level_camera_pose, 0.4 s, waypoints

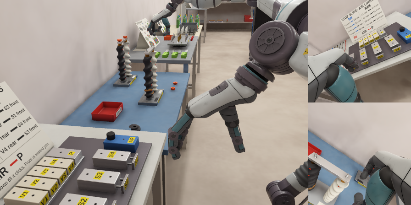R 23 284 1685, 1 100 0, -98 0 19, 25, tips 24 26 133, 25 89 134, 9 54 92. L 109 334 505, 0 100 -1, 100 0 0, 119, tips 22 14 152, 30 -130 154, 6 -130 154. Base. Camera 664, -1 40 92, 100 4 0
R506571671501600500402500519025t500500500i500500500m500500500 L527584376500600499600500500119t500500500i500500500m500500500 B500500500

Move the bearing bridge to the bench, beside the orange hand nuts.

R493569653501600500402501521021t500501500i500499501 L527584376500600500600500500119
